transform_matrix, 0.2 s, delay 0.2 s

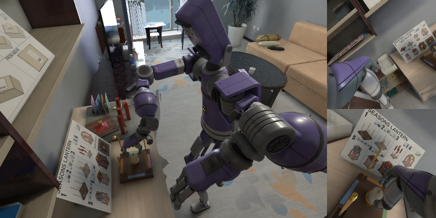R 471 87 121, 0 0 -100, 99 -15 0, 47, tips 16 16 124, 24 78 125, 6 78 125, -10 40 66. L 300 500 463, 0 0 -100, -100 0 0, 96, tips 15 12 123, 21 -106 124, 4 -106 125, -13 -107 122. Base. Camera 414 689 893, -15 -76 -63, -97 23 -4
right matrix: 0.145 0.989 -0.004 0.471 0.989 -0.145 -0.004 0.087 -0.004 -0.004 -1.000 0.121; gripper: 0.047; thumb: 0.016 0.016 0.124; index: 0.024 0.078 0.125; middle: 0.006 0.078 0.125; ring: -0.010 0.040 0.066
left matrix: -0.001 -1.000 0.002 0.300 -1.000 0.001 0.002 0.500 -0.002 -0.002 -1.000 0.463; gripper: 0.096; thumb: 0.015 0.012 0.123; index: 0.021 -0.106 0.124; middle: 0.004 -0.106 0.125; ring: -0.013 -0.107 0.122
base: 0.000 0.000 0.000

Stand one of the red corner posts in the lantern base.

right matrix: 0.146 0.989 -0.006 0.471 0.989 -0.146 -0.005 0.087 -0.006 -0.005 -1.000 0.138; ring: -0.010 0.040 0.065
